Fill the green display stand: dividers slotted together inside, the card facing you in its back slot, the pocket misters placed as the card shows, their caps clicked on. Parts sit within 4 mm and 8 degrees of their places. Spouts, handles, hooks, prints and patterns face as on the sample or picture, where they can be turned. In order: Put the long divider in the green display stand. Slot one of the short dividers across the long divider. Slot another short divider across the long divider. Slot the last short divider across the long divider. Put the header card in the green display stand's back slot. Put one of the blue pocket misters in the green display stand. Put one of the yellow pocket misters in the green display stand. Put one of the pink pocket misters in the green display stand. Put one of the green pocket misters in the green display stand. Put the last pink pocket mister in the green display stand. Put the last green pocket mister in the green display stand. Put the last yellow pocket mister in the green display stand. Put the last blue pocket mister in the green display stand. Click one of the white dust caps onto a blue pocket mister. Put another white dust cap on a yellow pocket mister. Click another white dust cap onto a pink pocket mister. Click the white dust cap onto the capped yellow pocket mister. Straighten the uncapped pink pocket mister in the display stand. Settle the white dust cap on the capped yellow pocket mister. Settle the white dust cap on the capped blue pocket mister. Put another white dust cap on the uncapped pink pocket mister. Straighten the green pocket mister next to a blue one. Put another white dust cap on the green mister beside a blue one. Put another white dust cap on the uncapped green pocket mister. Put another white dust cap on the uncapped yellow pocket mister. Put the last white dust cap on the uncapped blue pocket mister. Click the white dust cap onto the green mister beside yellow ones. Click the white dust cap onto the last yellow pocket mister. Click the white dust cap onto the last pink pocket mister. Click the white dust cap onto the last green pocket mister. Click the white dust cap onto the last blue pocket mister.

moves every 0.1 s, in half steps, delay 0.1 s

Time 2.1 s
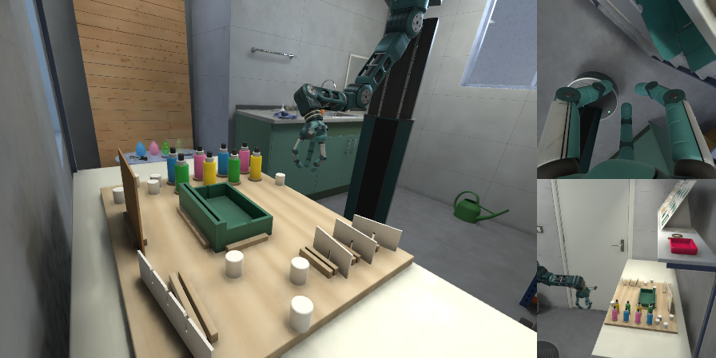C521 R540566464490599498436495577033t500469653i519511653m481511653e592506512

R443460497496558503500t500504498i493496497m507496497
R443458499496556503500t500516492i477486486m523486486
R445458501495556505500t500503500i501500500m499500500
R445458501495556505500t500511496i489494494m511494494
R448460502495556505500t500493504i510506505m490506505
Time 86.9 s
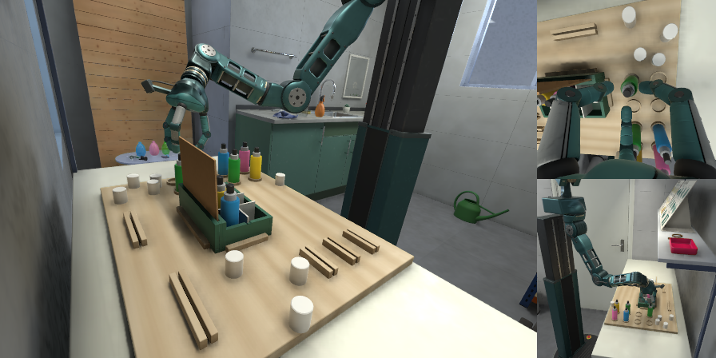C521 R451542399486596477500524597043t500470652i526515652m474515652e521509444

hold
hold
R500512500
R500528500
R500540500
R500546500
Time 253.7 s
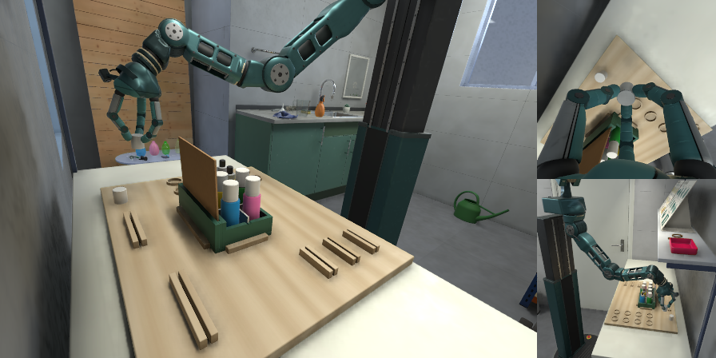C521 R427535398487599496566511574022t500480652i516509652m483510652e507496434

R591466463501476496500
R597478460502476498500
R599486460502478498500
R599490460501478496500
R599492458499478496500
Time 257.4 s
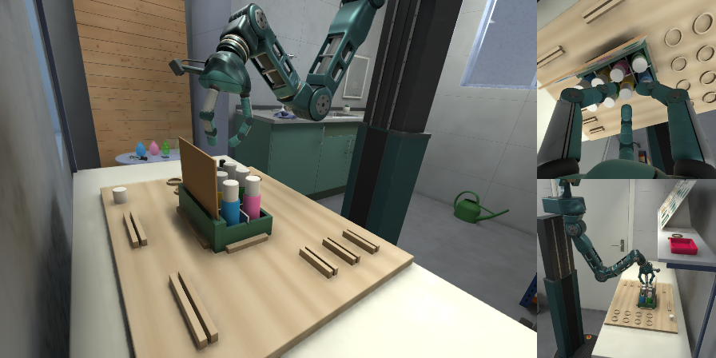C521 R477528376491599490534512593035t500474652i522513652m477513652e531511430

R398480508496524503500t500499501m499500501
R396486509495524505500
R396492507493524505500
R396504507493526505500
R400520508493526505500
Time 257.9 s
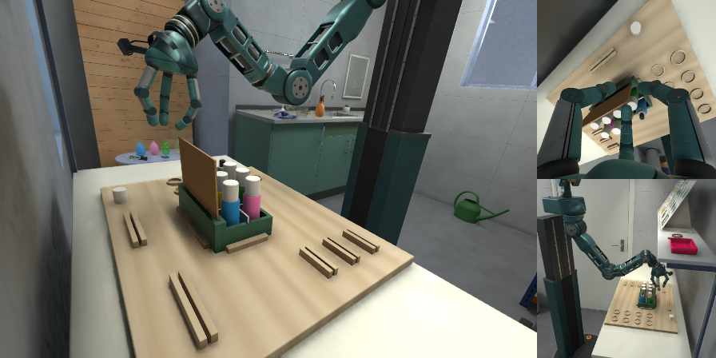C521 R449523378487598489553517583038t500473653i523514653m476514653e516501427

R410542506492524503500
R424564504492524503500
R442584503493524505500
R460596502493522505500
R476602502493518505500
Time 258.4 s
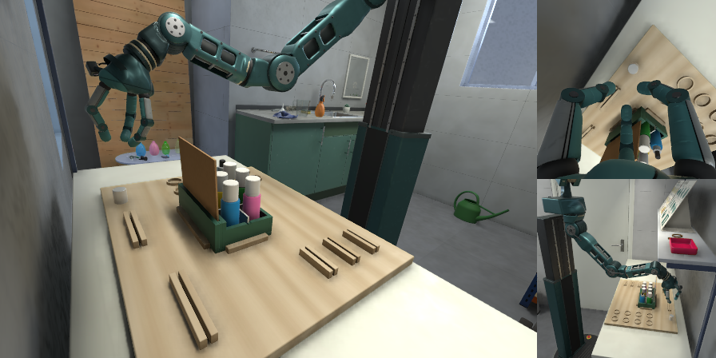C521 R424539380481597486572523566038t500472653i523513653m476514653e507494427

R486600500494516503500
R494582501496512503500
R500556500496508503500
R502530500
hold
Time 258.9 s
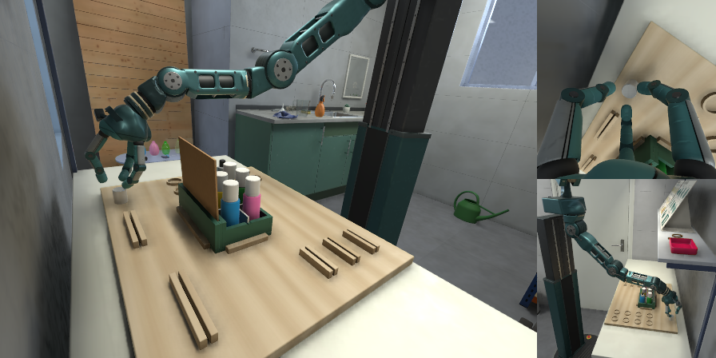C521 R421559380478596484578527556038t500473653i523513653m476514653e506493427

hold
hold
R500510498
R500518498
R500520498
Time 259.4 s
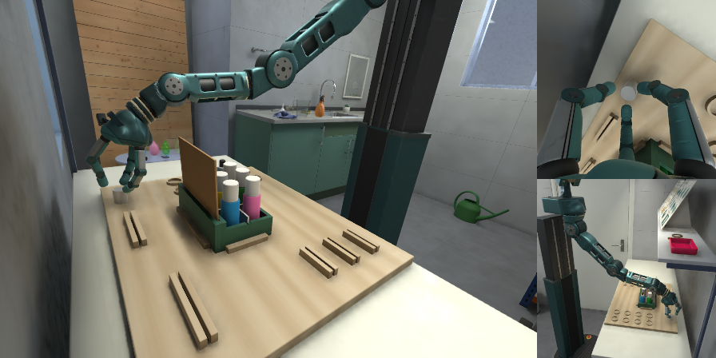C521 R421561380478596484578528556038t500473653i523513653m476514653e505491426

R500520500
R500510500
hold
hold
R502502502t500506500i495497500m505497500
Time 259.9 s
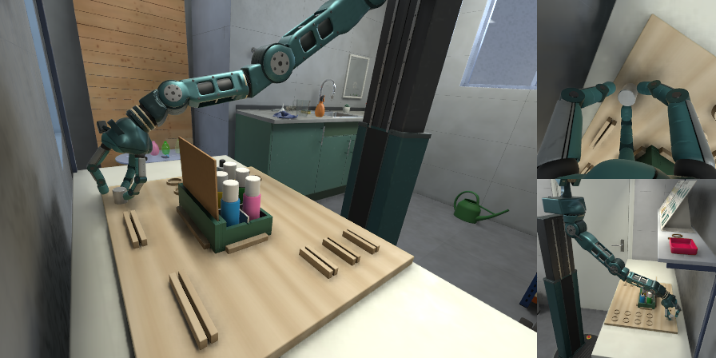C521 R421564380478596484578528556038t500473653i523513653m476514653e504489425

R502504500
Rt500506500i495497500m505497500
R498500500t500506500i495497500m505497500
Rt500506500i495497500m505497500
Rt500504498i495497498m505497498
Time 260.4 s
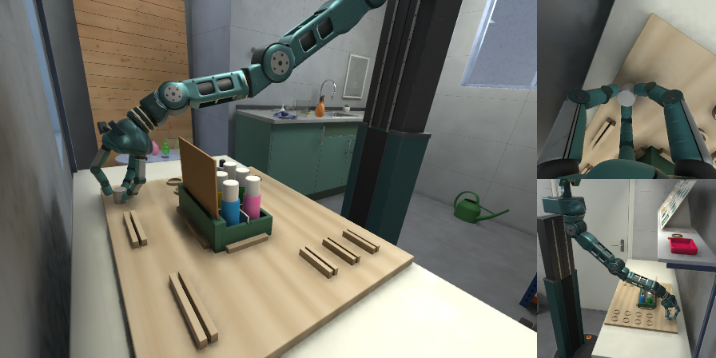C521 R421565380477596484578528556026t500480654i518511654m481511654e503489425

Rt500508495i489494493m512493493
R500498500t500513492i482490489m518490489
R500482498t500514493i481489489m519489489
R502460500500498500500i482490490m518490490
R504432501502494500500
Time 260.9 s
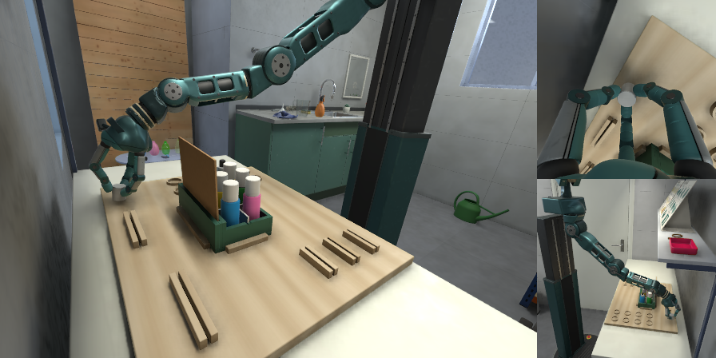C521 R421562380478596484578528556023t500481652i517510652m483510652e504490426

R509412503502492500500
R516404501502490498500
R525404502504488497500
R535408505504486497500
R549416504502486498500
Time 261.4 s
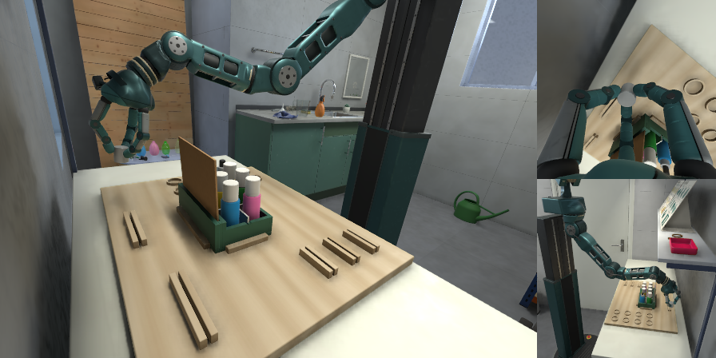C521 R427535381480597484572525564023t500481652i517510652m483510652e510497429

R566428508501484496500
R578440508503484495500
R588458508504484497500
R595476509502484498500
R599488509501484496500
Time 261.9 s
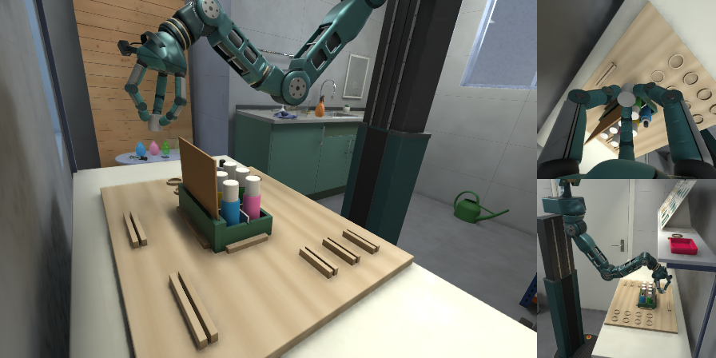C521 R447522383483597484564523574023t500481652i517510652m483510652e516503430

R599496509503484495500
R599510509503486495500
R593526509501486496500
R576548508501488496500
R558562505502490498500
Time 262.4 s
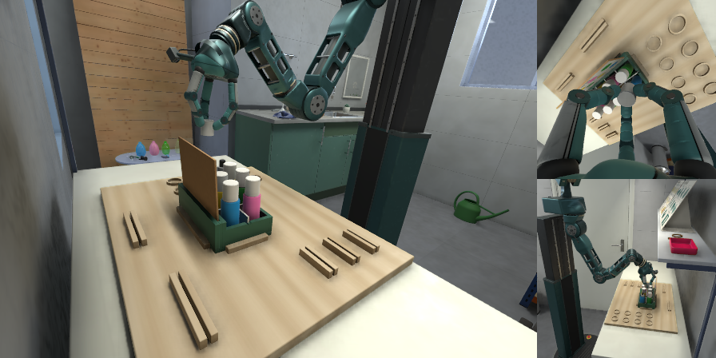C521 R473524386488598483554520582023t500481652i517510652m483510652e531512435

R533560503500492498500
R512546500500494498500
R500526500t500512495i481490490m518491490
Rm518491490
Ri481490490m518491490
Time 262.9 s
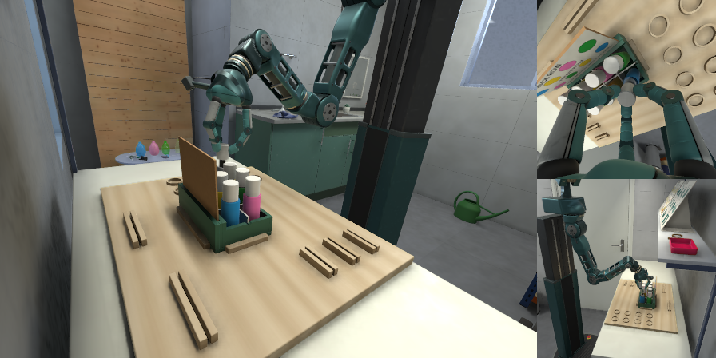C521 R479536386490598483550519585023t500481652i517510652m483510652e541517440

Ri481490490m518491490
R500500500i481490490m518491490
R500512498502500498500i481490490m518491490
R500522498504500497500i481490490m518491490
R500526498i481490490m518491490
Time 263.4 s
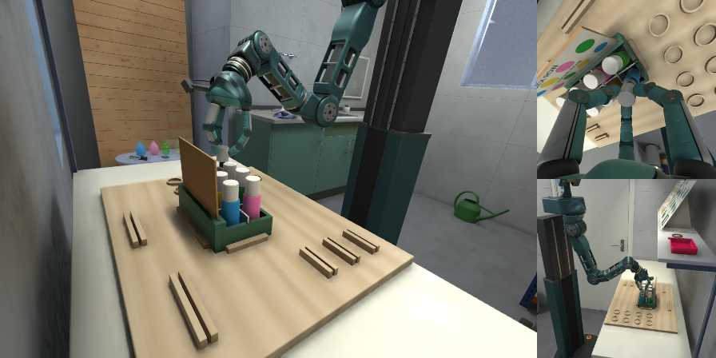C521 R479538386491598484550518585023t500481652i517510652m483510652e541517440

R500524500502500500500i481490490m518491490
R500522500i481490490m518491490
R500518500i481490490m518491490
R500512500i481490490m519491490
Ri481490490m519491490
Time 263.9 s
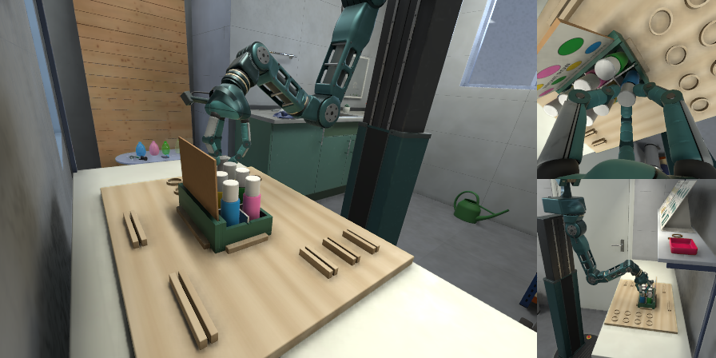C521 R479544386491599485550517585023t500481652i517510652m483510652e543518441

Ri481490490m519491490
Ri481490490m519492490
Rt500509496i485492493m514494493
R500500502t500503499i495497498m505498498
Rt500499500i501500500m499500500
R500500500t500499500
R500498500t500498500i501501500m499501500
R500490500t500498500i502501500m498501500
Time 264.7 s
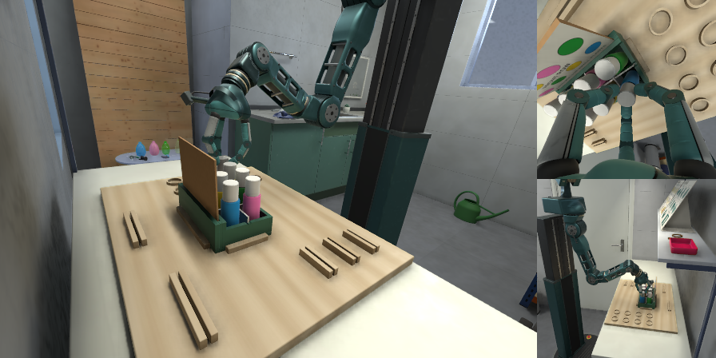C521 R479544386492599486550517585027t500479652i519511653m481511653e543518441

R500480500t500496500i503502500m497502500
R500472500502494500500t500497500
R500470500504488499500
R498480498t500499500
Rt500499500
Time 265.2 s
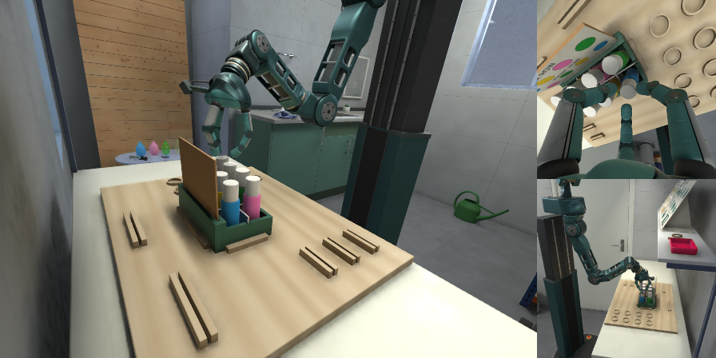C521 R479538386492599487546516588034t500475652i522513653m478513653e540517439

R500498500
hold
R502498500500498500500t500502500i497498500m503498500
R503496495502490498500t500505500i495497500m505497500
R508490487506482497500
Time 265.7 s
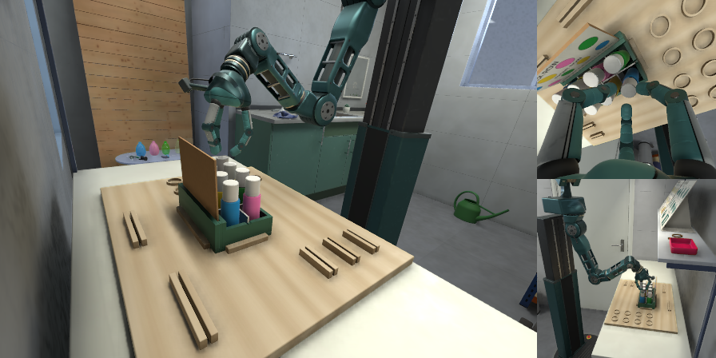C521 R479537385493599487543515589030t500477652i520512653m480512653e539516438

R514490475508474499500t500504500i495497499m505497499
R521492466508470499500t500504500i495497499m505497499
R528496461508470499500t500504500i495497500m505497500
R530498457508470499500t500504500
R531500455508468497500t500504500i496498500m504498500
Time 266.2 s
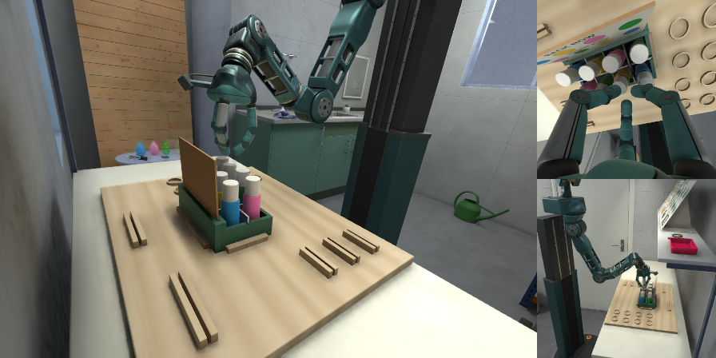C521 R485535376497600494518507598015t500483652i513508653m487508653e535513432

R530502457508470497500t500504500i495497500m505497500
R526506461508472499500t500504500i495497500
R522510470506474499500t500505500i495497500m504497500
R513512482504482497500t500505500i495497500m505497500
R507514491502490498500t500505500m505497500
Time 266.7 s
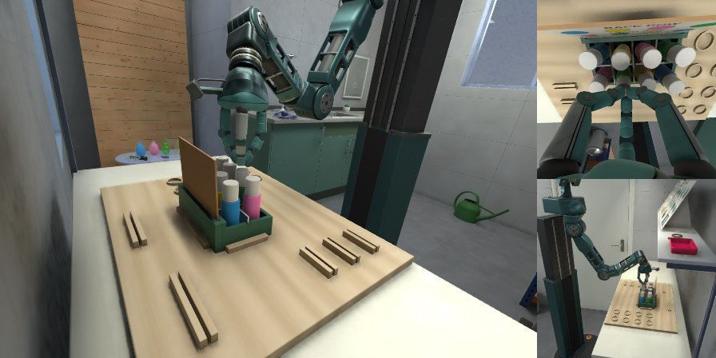C521 R491537368500600500494500600003t500489652i508504653m492505653e533510426

R501514496t500505500
R500516500t500501499i496498498m504498498
R500520502t500505498i492495496m507496496
R500526502m508496496
R500532500t500505498
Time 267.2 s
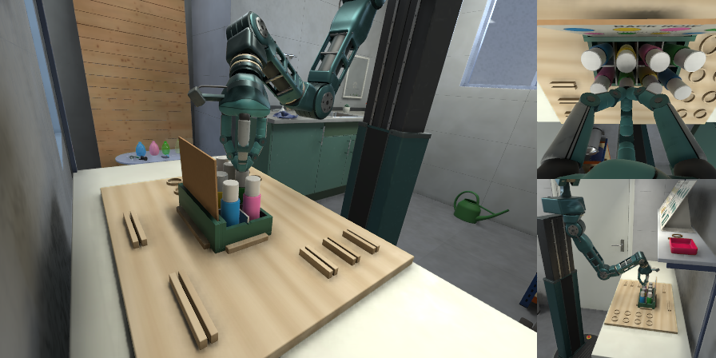C521 R492539367500600499491501600000t500491653i506503653m494504653e533510425

R500536500t500518489i476486483m524486483
R500538502t500531476i462478462m538478462
R500534502t500538468i456475447m544475447
R500524500t500536469
R502512500i457475449m543475449
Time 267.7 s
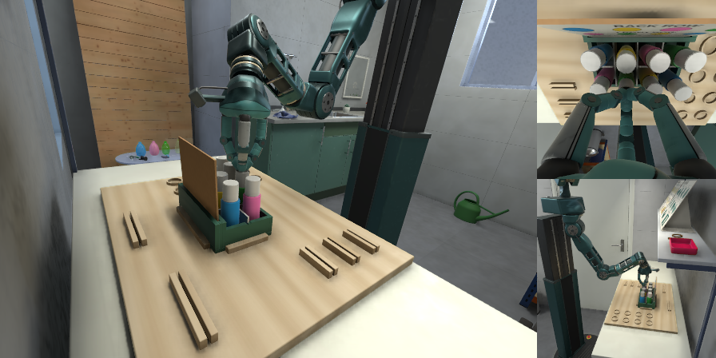C521 R492540367499600499491501600000t500494651i505503652m495503652e533510425

R502500502
R501488504
R490482512
R479482524t500531475i461477457m539477457
R471490535t500526480i466480466m534480466
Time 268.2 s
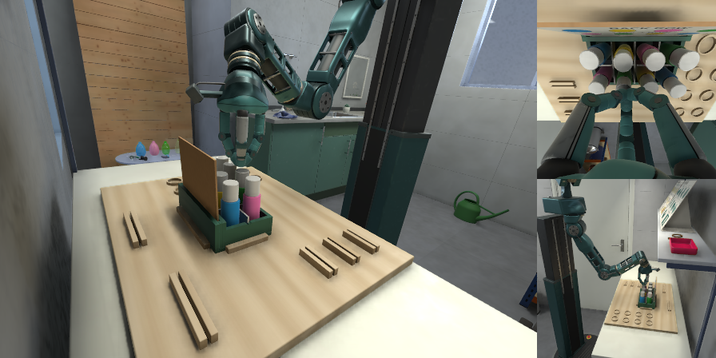C521 R490537369500600500491500600000t500494651i505503652m495503652e532510426

R467498536t500520485i472484475m528484475
R476508526t500514490i479488483m521488483
R486514514t500508494i486492490m514492490
R495516505t500501498i495497496m505497496
R500518500t500500499i497498498m503498498
